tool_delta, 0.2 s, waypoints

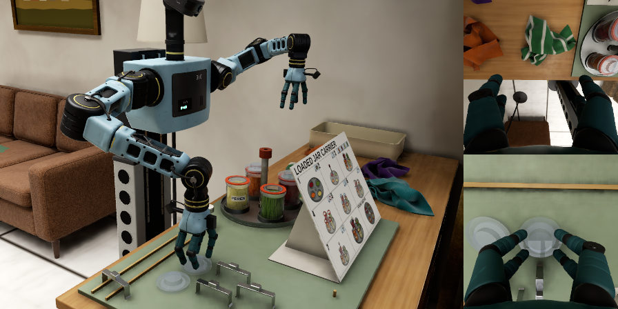R -72 572 928, 0 100 0, 50 0 87, 40, tips 18 -28 131, 19 28 131, -19 28 131, -19 -28 131. L 245 302 1585, 0 100 0, -52 0 -86, 112, tips 19 66 131, 19 -66 131, -19 -66 131, -19 66 131. Base. Camera 611, 1 31 95, 100 -3 0

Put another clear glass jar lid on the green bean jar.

R500500506500500500501t500500500i500500500m500500500r500500500 L500499500 B500500500
